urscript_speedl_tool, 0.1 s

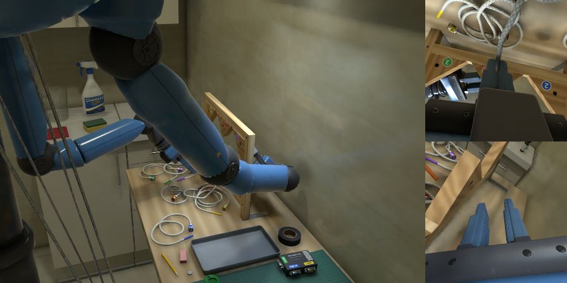R 118 642 1146, -48 30 82, 57 -60 55, 25. L -49 631 1111, 66 75 8, -24 10 97, 5. Base. Camera 731, 1 43 90, 100 -2 0

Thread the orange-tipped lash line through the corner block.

speedl(in_tool([0.000, 0.000, 0.000, 0.00, 0.00, 0.00]), a=5) # right
rq_move(186) # right
speedl(in_tool([-0.037, -0.001, 0.001, -0.05, -0.44, -0.01]), a=5) # left
rq_move(255) # left
set_base([0.000, 0.000, 0.00])
